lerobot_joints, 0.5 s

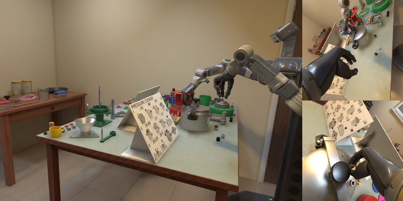R joints 17 101 -105 72 99 -44 10, 592 16 174, -1 -1 -100, 71 71 -1, 15, tips 15 31 124, 24 60 126, 6 61 126, -10 43 56, -22 42 51. L joints 90 85 -53 101 116 -97 -33, 359 352 312, 0 0 -100, -62 79 0, 21, tips 15 -29 124, 24 -65 125, 6 -65 126, -10 -40 66, -22 -39 60. Torso joints 559. Base. Camera 368 1457 493, 32 -92 -21, -94 -33 4
{"right_j1.pos": 17.5, "right_j2.pos": 101.1, "right_j3.pos": -104.7, "right_j4.pos": 72.0, "right_j5.pos": 99.3, "right_j6.pos": -43.9, "right_j7.pos": 9.7, "right_grip.pos": 16, "right_thumb_x.pos": 14.6, "right_thumb_y.pos": 30.5, "right_thumb_z.pos": 124.1, "right_index_x.pos": 23.6, "right_index_y.pos": 59.6, "right_index_z.pos": 125.6, "right_middle_x.pos": 6.2, "right_middle_y.pos": 61.5, "right_middle_z.pos": 125.8, "right_ring_x.pos": -9.9, "right_ring_y.pos": 42.7, "right_ring_z.pos": 56.0, "right_little_x.pos": -21.9, "right_little_y.pos": 41.6, "right_little_z.pos": 51.0, "left_j1.pos": 90.3, "left_j2.pos": 85.0, "left_j3.pos": -53.5, "left_j4.pos": 101.0, "left_j5.pos": 115.6, "left_j6.pos": -96.8, "left_j7.pos": -33.2, "left_grip.pos": 22, "left_thumb_x.pos": 14.8, "left_thumb_y.pos": -29.1, "left_thumb_z.pos": 124.2, "left_index_x.pos": 24.0, "left_index_y.pos": -64.8, "left_index_z.pos": 125.4, "left_middle_x.pos": 5.8, "left_middle_y.pos": -64.8, "left_middle_z.pos": 125.5, "left_ring_x.pos": -9.8, "left_ring_y.pos": -39.8, "left_ring_z.pos": 65.8, "left_little_x.pos": -21.5, "left_little_y.pos": -38.6, "left_little_z.pos": 59.7, "t1.pos": 559.1, "forward.pos": 0.0, "left.pos": 0.0, "turn_left.pos": 0.0}

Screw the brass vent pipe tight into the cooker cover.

{"right_j1.pos": -0.6, "right_j2.pos": 95.2, "right_j3.pos": -94.5, "right_j4.pos": 38.0, "right_j5.pos": 110.6, "right_j6.pos": -79.1, "right_j7.pos": -50.3, "right_grip.pos": 26, "right_thumb_x.pos": 14.6, "right_thumb_y.pos": 27.2, "right_thumb_z.pos": 124.1, "right_index_x.pos": 23.6, "right_index_y.pos": 66.9, "right_index_z.pos": 125.7, "right_middle_x.pos": 6.2, "right_middle_y.pos": 67.1, "right_middle_z.pos": 124.8, "right_ring_x.pos": -9.9, "right_ring_y.pos": 40.4, "right_ring_z.pos": 61.9, "right_little_x.pos": -21.1, "right_little_y.pos": 39.2, "right_little_z.pos": 57.8, "left_j1.pos": 90.3, "left_j2.pos": 85.0, "left_j3.pos": -53.4, "left_j4.pos": 101.1, "left_j5.pos": 115.7, "left_j6.pos": -96.8, "left_j7.pos": -33.1, "left_grip.pos": 22, "left_thumb_x.pos": 14.7, "left_thumb_y.pos": -29.2, "left_thumb_z.pos": 124.3, "left_index_x.pos": 24.0, "left_index_y.pos": -64.8, "left_index_z.pos": 125.4, "left_middle_x.pos": 5.8, "left_middle_y.pos": -64.7, "left_middle_z.pos": 125.6, "left_ring_x.pos": -9.9, "left_ring_y.pos": -40.3, "left_ring_z.pos": 65.5, "left_little_x.pos": -21.1, "left_little_y.pos": -39.1, "left_little_z.pos": 59.4, "t1.pos": 559.1, "forward.pos": 0.0, "left.pos": 0.0, "turn_left.pos": 0.0}
